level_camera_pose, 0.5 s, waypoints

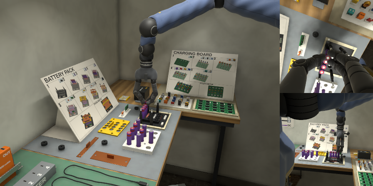R 35 433 1040, 0 100 -1, 100 0 -4, 4, tips 0 -13 177, 15 12 178, -15 14 178. Base. Camera 1320, 0 35 94, 100 -1 0
R509608510500600499600500496004t500500500i500500500m500500500 B500500500

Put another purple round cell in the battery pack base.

R509609510501600500600499496000t500508497i500494498m500493497
